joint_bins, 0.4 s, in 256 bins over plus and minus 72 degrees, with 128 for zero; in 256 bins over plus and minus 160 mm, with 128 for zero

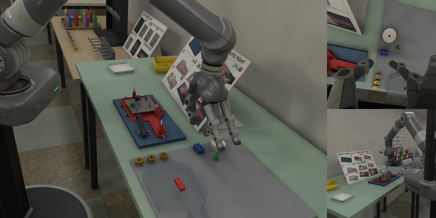R joints -5 36 -8 84 -15 72 27, 676 -9 963, -1 0 -100, 63 -78 0, 42, tips 0 -34 176, 30 125 157, 0 32 178, -30 125 157. Torso joints 719. Base. Camera 608 -770 1450, -6 86 -51, 99 12 9

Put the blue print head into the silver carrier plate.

130 134 128 128 131 120 129 71 128 128 128 128 128 128 128 128 128 128 128 128 128 128 128 128
